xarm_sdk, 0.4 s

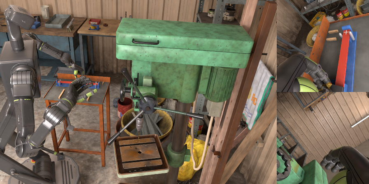R 351 -406 1238, 94 19 27, -16 98 -12, 60, tips 15 9 124, 21 84 125, 4 84 125, -12 85 122, -27 87 109. L 349 493 779, -9 -2 -100, -94 -34 10, 6, tips 17 -34 124, 24 -53 124, 5 -57 124, -10 -43 56, -22 -42 51. Base. Camera 230 -1418 1864, 27 80 -54, 95 -29 4
right.set_servo_cartesian([350.6, -406.4, 1237.6, -23.9, 72.5, -13.5])
right.set_gripper_position(528)
right.move_thumb(14.9, 9.5, 124.3)
right.move_index(20.7, 83.7, 125.1)
right.move_middle(4.1, 84.5, 125.5)
right.move_ring(-12.2, 84.7, 121.9)
right.move_little(-27.4, 86.6, 109.2)
left.set_servo_cartesian([348.8, 492.6, 778.8, 174.5, 0.5, -70.1])
left.set_gripper_position(51)
left.move_thumb(17.1, -34.0, 124.5)
left.move_index(23.6, -52.7, 123.8)
left.move_middle(5.4, -56.9, 123.9)
left.move_ring(-9.9, -42.7, 56.0)
left.move_little(-22.0, -42.4, 50.9)
base.move(0.0, 0.0, 0.0)

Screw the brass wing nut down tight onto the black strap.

right.set_servo_cartesian([351.5, -406.2, 1237.4, -24.1, 72.6, -13.6])
right.set_gripper_position(529)
right.move_thumb(14.9, 9.9, 124.2)
right.move_index(20.9, 83.4, 125.0)
right.move_middle(3.9, 83.8, 125.2)
right.move_ring(-12.2, 84.1, 121.8)
right.move_little(-27.3, 86.6, 109.2)
left.set_servo_cartesian([348.5, 495.5, 776.9, 173.7, 0.6, -73.2])
left.set_gripper_position(0)
left.move_thumb(11.0, -61.9, 112.3)
left.move_index(21.9, -45.5, 121.1)
left.move_middle(5.3, -46.7, 118.6)
left.move_ring(-10.0, -43.1, 56.0)
left.move_little(-21.7, -42.4, 50.7)
